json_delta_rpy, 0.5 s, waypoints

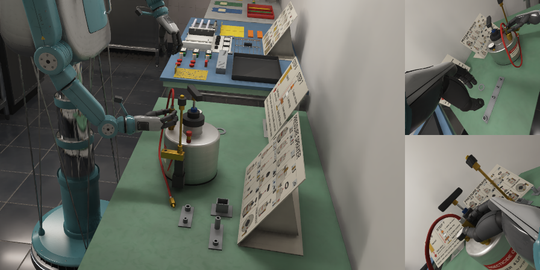R 403 -115 225, 57 82 4, 82 -57 1, 11, tips 20 34 123, 24 60 125, 6 60 125. L 333 247 339, 0 0 -100, -87 50 0, 39, tips 15 -20 124, 23 -74 126, 6 -74 125. Base. Camera 598 -1424 868, -5 88 -48, 99 10 6

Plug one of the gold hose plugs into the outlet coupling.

{"right": {"position": {"x": -5.5, "y": -3.0, "z": -12.0}, "rotation": {"roll": -0.3, "pitch": 1.2, "yaw": 0.0}, "grip": 0.00, "thumb": {"thumb_x": -0.9, "thumb_y": 23.0, "thumb_z": -10.0}, "index": {"index_x": -2.4, "index_y": -13.9, "index_z": -5.2}, "middle": {"middle_x": -0.7, "middle_y": -11.7, "middle_z": -5.7}}, "left": {"position": {"x": 0.9, "y": -0.2, "z": -0.1}, "thumb": {"thumb_x": -0.1, "thumb_y": -0.1, "thumb_z": 0.0}, "index": {"index_x": 0.0, "index_y": -0.1, "index_z": 0.0}}, "base": {"forward": 0.2, "left": -0.1, "turn_left": 0.0}}
